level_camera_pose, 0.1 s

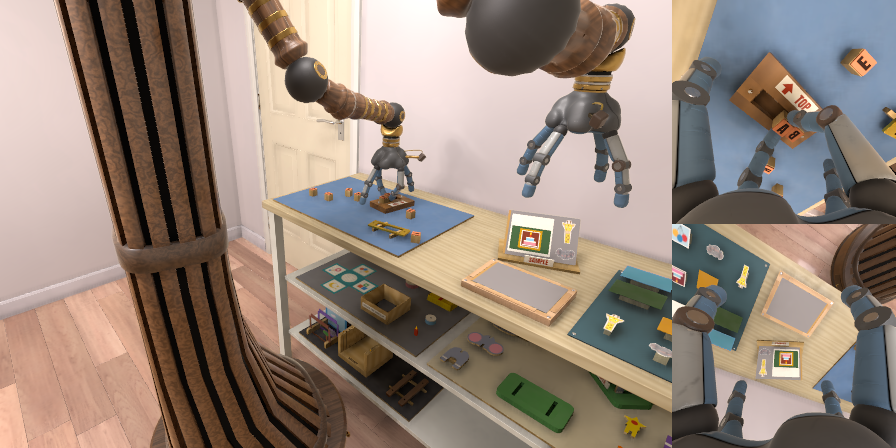R 478 254 763, 0 100 0, -43 0 91, 195, tips 0 -110 179, 109 0 179, 0 109 179, -109 0 179. L 188 485 1323, 0 100 0, 56 0 -83, 20, tips 0 20 179, 116 0 176, 0 -20 179, -116 0 177. Base. Camera 539, 0 42 91, 100 1 0
R619564441500600500457500591195t500500500i500500500m500500500r500500500 L547621581500600500556500417020t500500500i500500500m500500500r500500500 B500500500

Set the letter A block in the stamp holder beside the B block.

L547623581500600500556500417006t500488494m500518490
